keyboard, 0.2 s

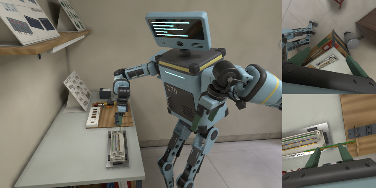R -131 624 1138, -12 99 -2, -13 0 99, 54. L 241 352 639, -17 97 19, -74 0 -67, 110. Base. Camera 715, 1 35 94, 100 -2 0

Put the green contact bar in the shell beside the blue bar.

R> a9 s47 j2 x10
